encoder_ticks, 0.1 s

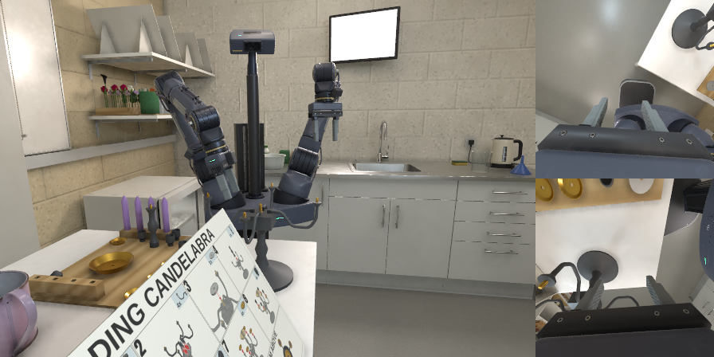R joints 11 13 22 105 -11 57 126, 434 -155 1104, 12 29 -95, -93 38 0, 76. L joints -20 -11 8 103 -19 91 26, 304 197 1244, 11 0 -99, 0 -100 0, 60. Torso joints 573. Base. Camera 1343 -249 1330, -96 22 -20, 22 97 -1
2170,2198,2295,3240,1928,2700,3486,76,1822,1924,2134,3221,1828,3082,2349,60,573,0,0,2048

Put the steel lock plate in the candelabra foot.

2202,2147,2281,3328,1928,2683,3414,76,1822,1924,2135,3221,1828,3082,2349,60,573,0,0,2048
